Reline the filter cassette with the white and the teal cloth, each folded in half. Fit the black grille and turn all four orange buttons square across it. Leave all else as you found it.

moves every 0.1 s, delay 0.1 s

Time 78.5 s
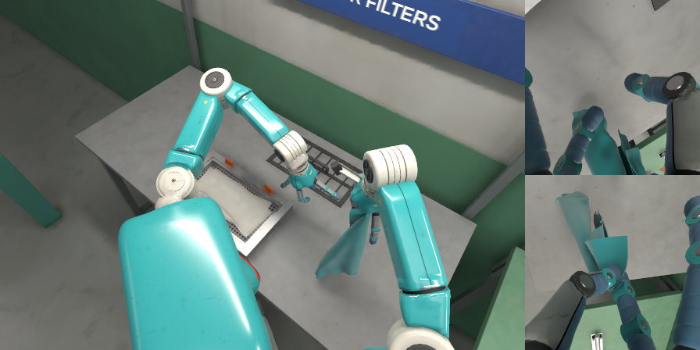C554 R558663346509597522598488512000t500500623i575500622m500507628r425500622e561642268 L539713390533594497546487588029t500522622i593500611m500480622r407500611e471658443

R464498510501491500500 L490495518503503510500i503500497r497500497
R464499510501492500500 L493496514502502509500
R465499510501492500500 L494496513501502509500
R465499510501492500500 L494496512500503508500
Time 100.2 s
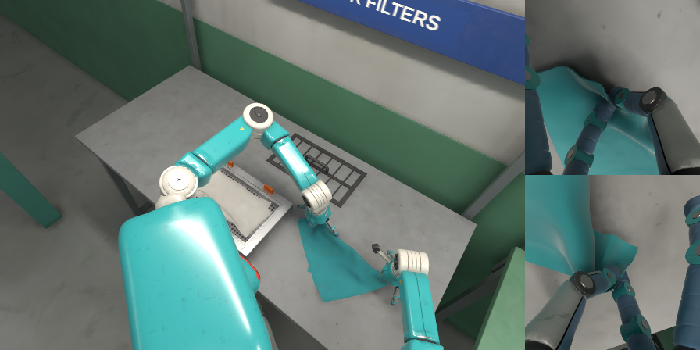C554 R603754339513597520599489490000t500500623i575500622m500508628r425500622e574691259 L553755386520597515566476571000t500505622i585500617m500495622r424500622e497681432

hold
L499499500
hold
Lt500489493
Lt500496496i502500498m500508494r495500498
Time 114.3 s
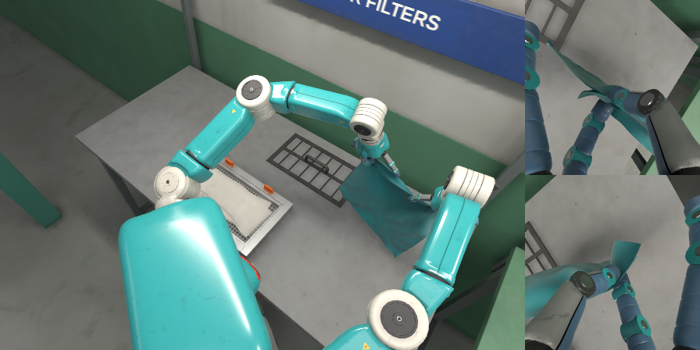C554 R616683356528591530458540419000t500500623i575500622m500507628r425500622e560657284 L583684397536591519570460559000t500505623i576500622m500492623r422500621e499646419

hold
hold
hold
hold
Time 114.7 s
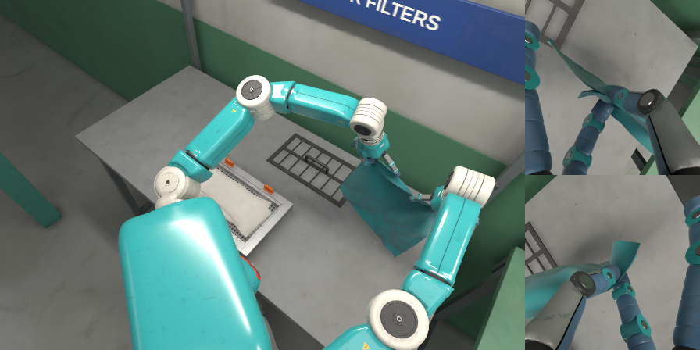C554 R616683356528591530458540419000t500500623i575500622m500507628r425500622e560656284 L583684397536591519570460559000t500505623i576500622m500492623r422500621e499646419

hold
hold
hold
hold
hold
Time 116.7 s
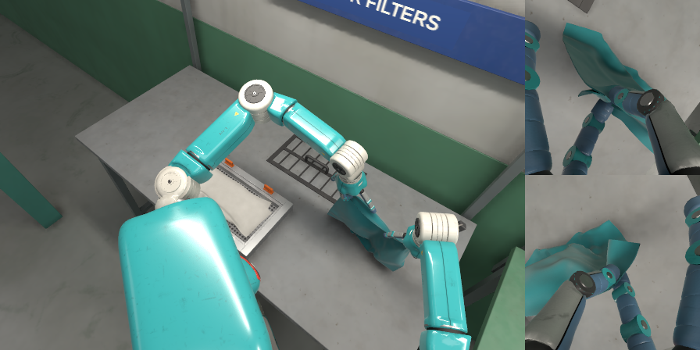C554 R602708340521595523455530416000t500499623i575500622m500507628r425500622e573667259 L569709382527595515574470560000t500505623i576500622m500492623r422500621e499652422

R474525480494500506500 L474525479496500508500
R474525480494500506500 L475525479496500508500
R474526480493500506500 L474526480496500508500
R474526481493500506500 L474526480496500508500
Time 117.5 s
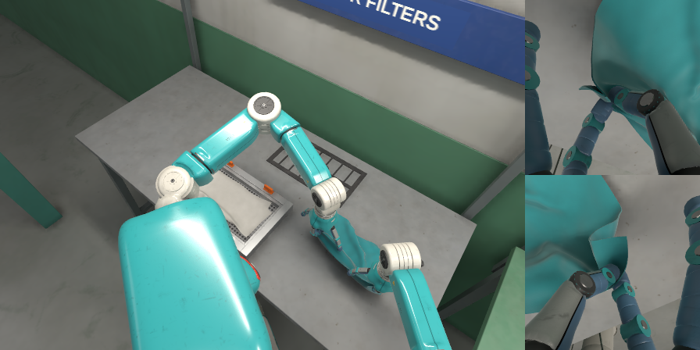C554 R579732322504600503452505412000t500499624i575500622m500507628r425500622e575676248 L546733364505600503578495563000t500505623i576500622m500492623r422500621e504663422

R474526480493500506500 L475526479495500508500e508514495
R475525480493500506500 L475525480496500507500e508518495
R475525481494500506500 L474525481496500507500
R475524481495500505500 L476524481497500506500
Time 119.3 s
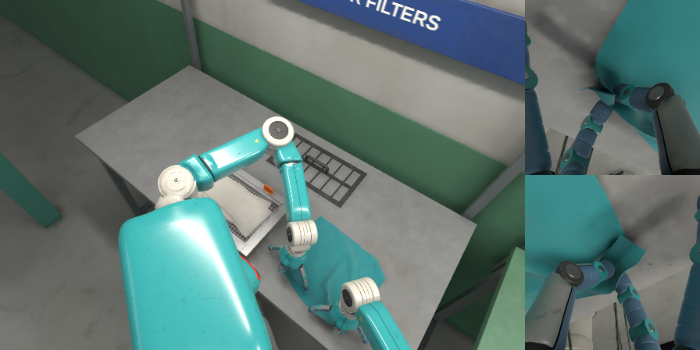C554 R556756303491599489453486413009t500488623i585500617m500510626r414500616e575690239 L522757345488599493577513563014t500514623i585500617m500487622r413500616e512679416

Rt500490500m500513498r494500495 Li508500493m500489501r493500494
Rm500505499r495500496 Lt500503500i504500496m500496500
Rm500501500 Lr498500498
R499492500i501500499r497500497 L499492499r497500497
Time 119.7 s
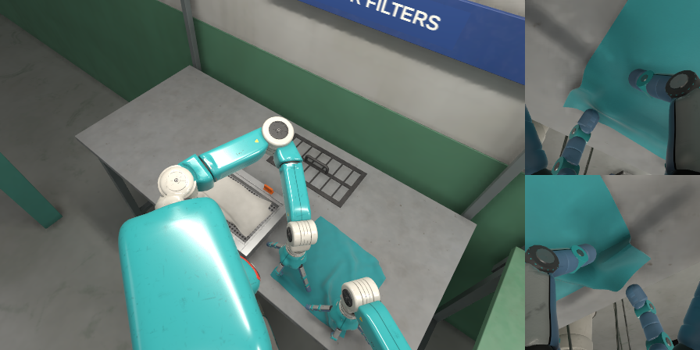C554 R556756303491599489453486413041t500473623i595500609m500527623r407500611e575690239 L522757345488599493577513563041t500527623i595500609m500473623r407500611e512679416

R499479500 L499479499t500499500
R504467500501501500500 L502467504i501500500
R512458501501503499500 L505459511
R523459504501504499500 L511459522501500499500
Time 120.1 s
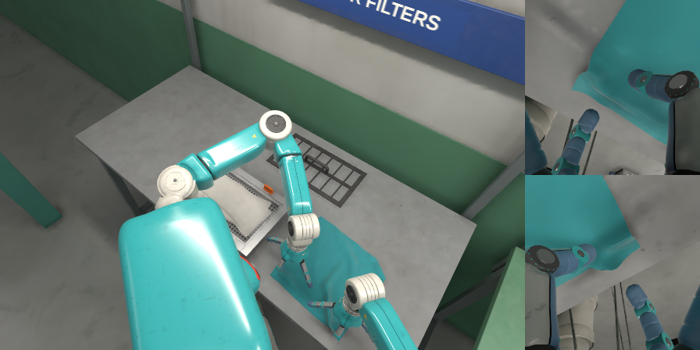C554 R557746304491599490452487413041t500473623i596500608m500527623r407500611e575686238 L523747347488599494577513563040t500527623i597500608m500473623r406500611e511674417

R535468506501506498500 L517468534501500498500
R543475508501508498500 L521475541501501497500
R545477508501509498500 L522477543501501497500
R545476507502509497500 L522476542502500497500
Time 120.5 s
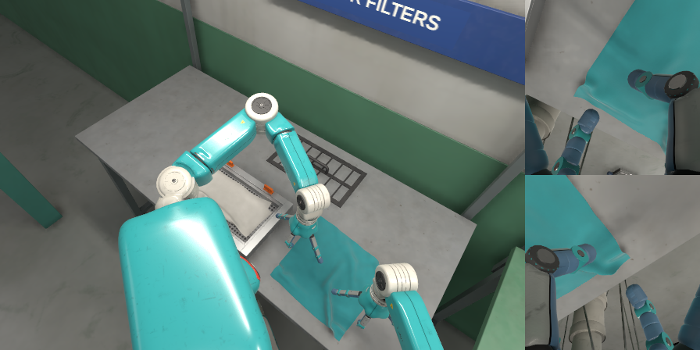C554 R573733307492599493443490418041t500473623i596500608m500527623r407500611e575678237 L531734362492600495578510562040t500526623i596500608m500473623r406500611e502666426

R543474507502508497500 L521474540502500498500e481487513
R541471507502508497500 L520471539502500498500e482487511
R539468507502507497500 L519468538501500498500e484487508
R538466506501507497500 L518466536501500497500
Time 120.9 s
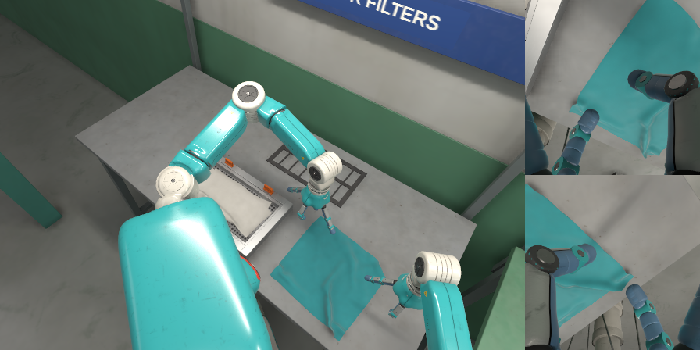C554 R594720310496600497432495427041t500473623i596500608m500527623r407500611e575671243 L542721381495600497578506562040t500526623i596500608m500473623r406500611e492659433

R537464506501507498500 L518464535502500497500
R536464506502507498500 L518464535502500498500
R536464506502507497500 L518464535501501498500
R532468505501506497500 L515468530501501498500
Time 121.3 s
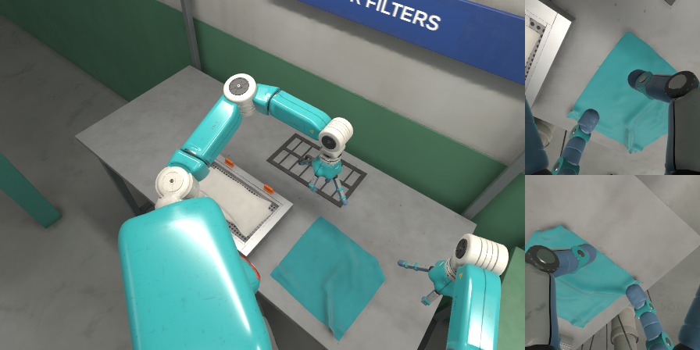C554 R609706313498600499426498433041t500473623i596500608m500527623r407500611e574666250 L549707395498600499578502562040t500526623i596500608m500473623r406500611e488656434

R524475504501505498500 L511475523501500498500
R515484502 L506484514
R506493500500502499500 L502492505
hold
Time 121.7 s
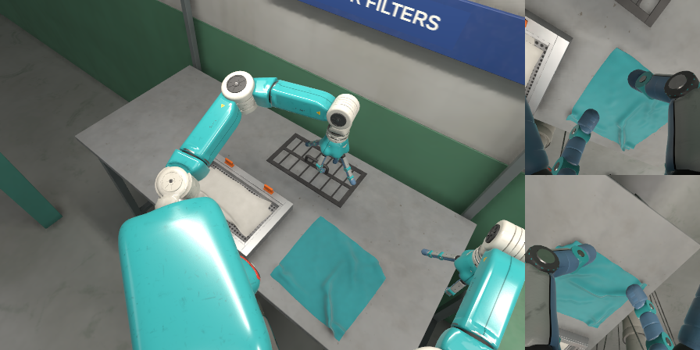C554 R618698315500600500422500438041t500473623i596500608m500527623r407500611e571661262 L554698404500600500578500562040t500526623i596500608m500473623r406500611e487653433

hold
hold
R492507501500499500500 L496508492
R484516503500498500500 L492517484500498500500
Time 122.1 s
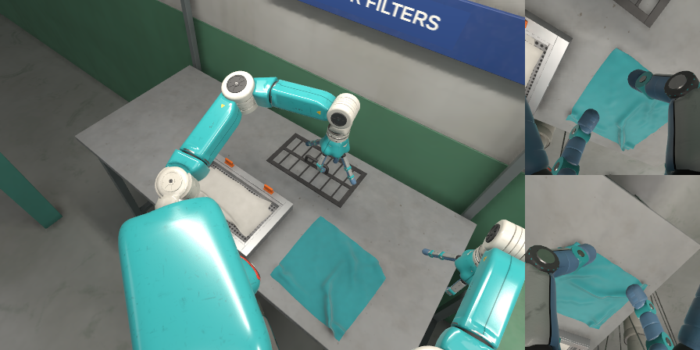C554 R617699315500600500422500438041t500473623i596500608m500527623r407500611e571662261 L554700403500600500578500562040t500526623i596500608m500473623r406500611e488653433

R476525504500498500500 L488525476501497500500
R470531505500498500500 L486530472500497500500
R467534506500497500500 L484534469500497500500
R467535507500497500500 L484535468500497500500
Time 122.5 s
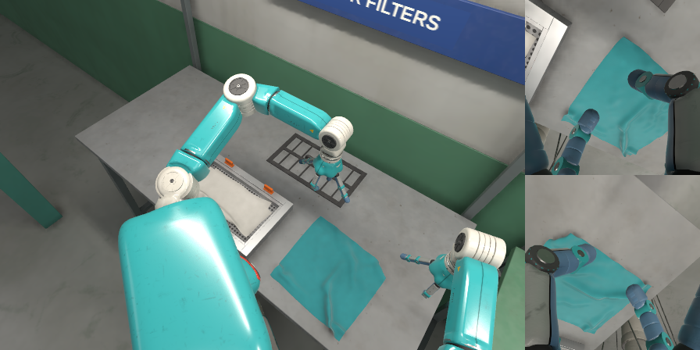C554 R607710317500600500424500435041t500473623i596500608m500527623r407500611e573666254 L549711393500600500576500565040t500526623i596500608m500473623r406500611e488656434

R467534506500497500500 L484535468500497500500
R467534506500497501500 L484534468500497500500
R467535506500497501500 L484534468500497500500e514510493
R467535506501497500500 L484534469500497500500
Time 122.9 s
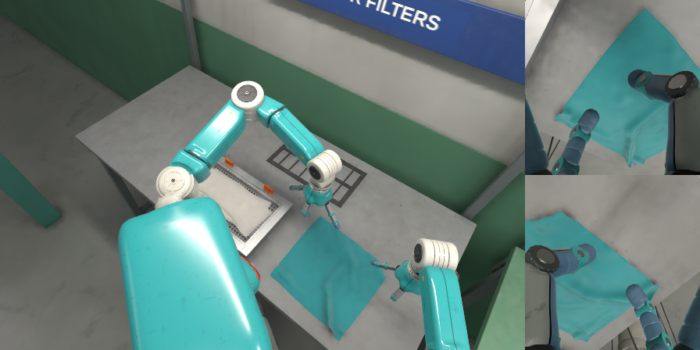C554 R593726320500600499427500432041t500473623i596500608m500527623r407500611e575673249 L542727379500600501573500568040t500526623i596500608m500473623r406500611e493661433

R469534506501497500500 L485534471500498500500
R473533505500498500500 L487533474500498500500
R480531504500498500500 L491531481
R488529502 L494529489499499500500
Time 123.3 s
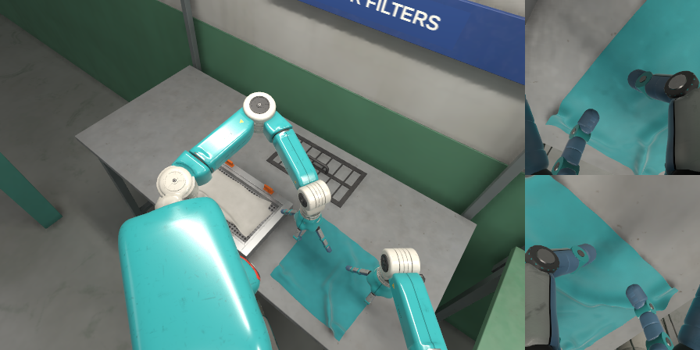C554 R580743322500600500430500429041t500473623i596500608m500527623r407500611e575683250 L536743366500600501571500571040t500526623i596500608m500473623r406500611e501669427

R494527501 L496526495
R497524500 L498524498
R499521500 L499521499
R500517500 L499518500
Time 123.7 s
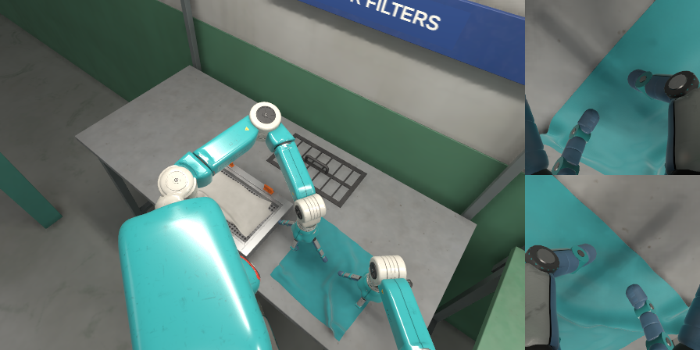C554 R578753322500600500430500429041t500473623i596500608m500527623r407500611e575688250 L535754365500600500570500571040t500526623i596500608m500473623r406500611e503675426

R500510500 L499510500
L500502500
hold
R499498499
hold
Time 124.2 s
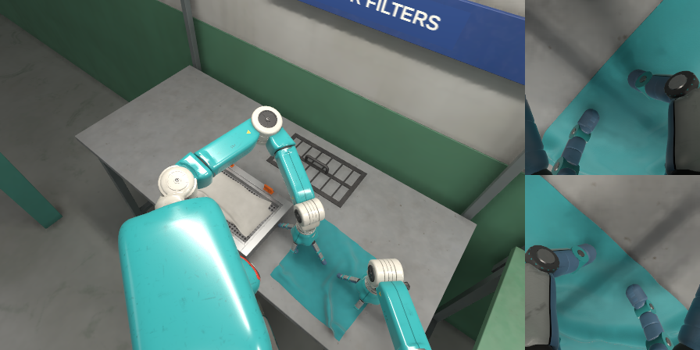C554 R579757323500600500430500429041t500473623i596500608m500527623r407500611e575691251 L535758365500600500570500571040t500526623i596500608m500473623r406500611e504678426

hold
R498500500 L499500500
R498502501 L499502500
R498505501 L499505500
R499507500 L499507500e503503496
R499505499 L499505499
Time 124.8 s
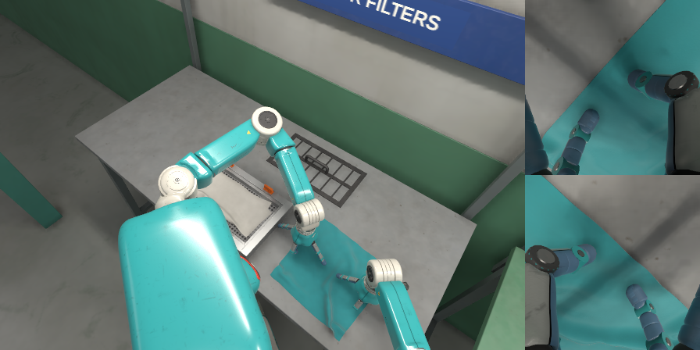C554 R578759323500600500430500429041t500473623i596500608m500527623r407500611e575692251 L535759365500600500570500571040t500526623i596500608m500473623r406500611e504679426

L499503499501500500500t500501500
L499503500
Rt500501500
Rt500504500m500497501 Lt500497500m500502501r497500498
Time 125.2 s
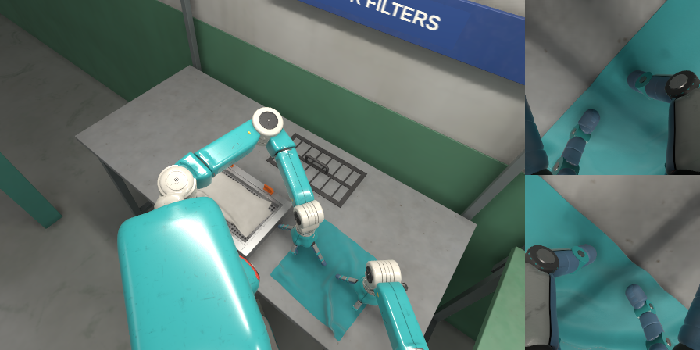C554 R578759323500600501430501429040t500473623i596500608m500526623r407500611e575692251 L535760365501600501570499571038t500526623i596500608m500475622r406500611e505679425

R500502500t500505500m500496500 Lm500503501
Rt500505500 Lt500496501
R500503500t500504500m500496500 Lt500497501m500503501
Rt500504501 Lt500497501m500503501
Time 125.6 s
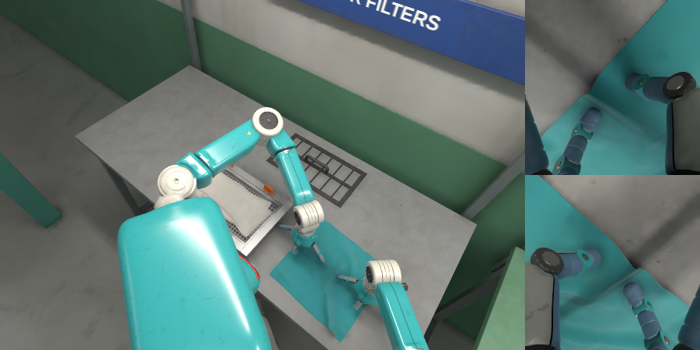C554 R578760323500600501430501429032t500478623i596500608m500523622r407500611e575692251 L536760365501600500570499571031t500523622i596500608m500478622r404500609e505679425

R499503499t500504501m500497501 L498503500t500496501m500503501
Rt500504501m500497501 Lt500496501m500503501
R499504499t500504501m500497501 Lt500496500m500503501
Rt500504500m500496500 Lt500496500m500504500
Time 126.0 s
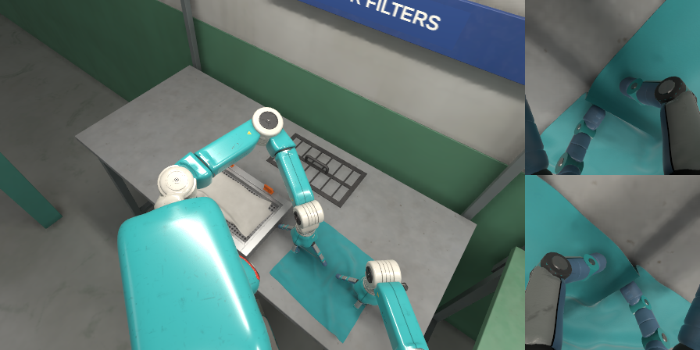C554 R578760323500600501430501429021t500484623i596500608m500519623r407500611e575692251 L535759365501600501570499571021t500517623i596500608m500482622r404500609e505679425

Rt500504501m500496501 Lt500496501m500504501
Rt500504501m500497501 Lt500497501m500503501
Rt500503501m500497501 L499503500t500497501m500503501
Rt500504501m500496501 Lt500496501m500503501
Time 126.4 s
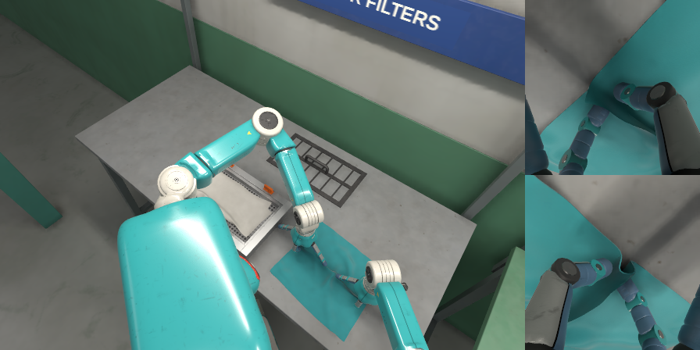C554 R578760323500600501430501429009t500491623i596500608m500513622r407500611e575692251 L535760365501600501570499571009t500510623i596500608m500488622r404500609e505679425

R499503499t500504501m500496501 Lt500496501m500503501
Rt500504501m500496501 Lt500501500m500504500
R500504499t500499500m500495500 Lt500498499m500502499
Rt500505497i500500501m500494497 L499503500t500492496i499500501m500509495r502500502
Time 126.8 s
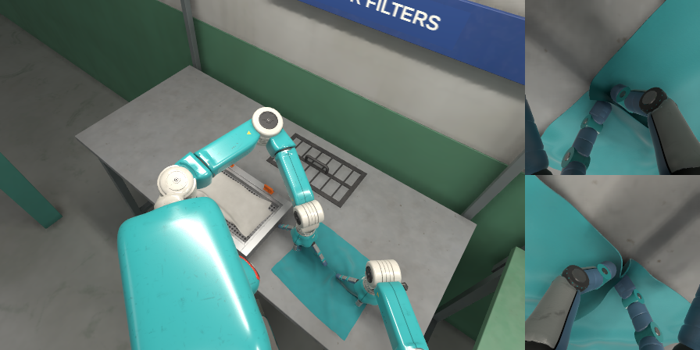C554 R578759323501600501430501429002t500495624i596500608m500510624r407500611e575692251 L535759365501600500570499571004t500508623i596500608m500490623r404500609e505678425

Rt500511494i498500502m500486492r499500499 L499503501t500487493i496500503m500515491r505500504
R500504499t500516491i495500504m500480488r502500502 Lt500485491i494500505m500519488
Rt500516490i495500504m500479486r504500503 Lr505500504
Ri495500504r505500504 L499503500i495500504r505500504
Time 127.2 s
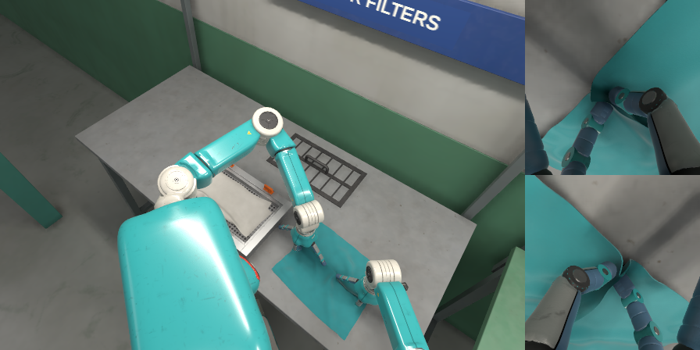C554 R578759323500600501430501429000t500496624i594500610m500509623r408500612e575692251 L535760365501600500570499571001t500505622i593500611m500491622r408500612e505679425

R499503499i495500504r505500504 Li495500504r505500504
R499503499499500500500i495500504m500479487r505500503 Li494500504r506500504
Ri494500504 Li494500504r506500504
Ri494500504r503500502 Lr505500503
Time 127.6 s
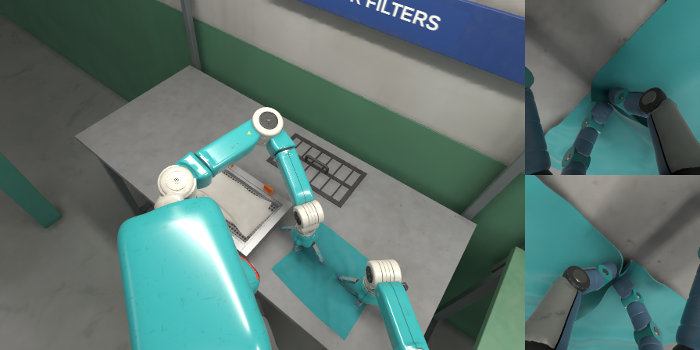C554 R578759323500600501430501429000t500496624i588500615m500509623r413500616e575692251 L535760365501600500570499571000t500505622i587500616m500491622r413500616e505679425

Ri494500503r505500503 Li496500503r505500503
Ri494500503
R499501499i494500503r503500501 L499501500i498500501r503500502
R498492500i495500503r502500501 L497491501i502500499
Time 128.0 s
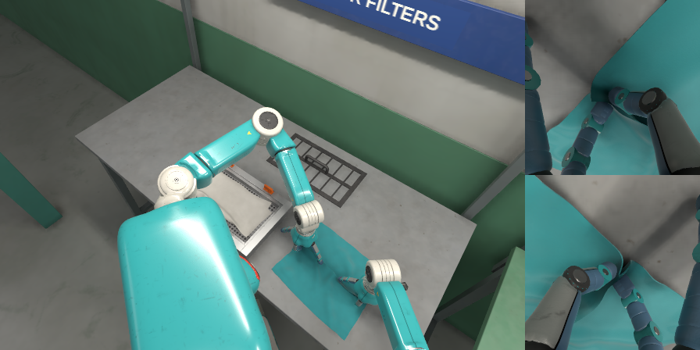C554 R578759323501600500430501429000t500496624i581500619m500509623r419500619e575692252 L535760365501600500570499571000t500505622i583500619m500491622r419500620e505679425

R497479501i496500502r502500501 L496478502
R495463503r503500502 L496463503r500500499
R494453504 L494453504r499500499
R494449504r501500500 L494449503499500500500r500500499
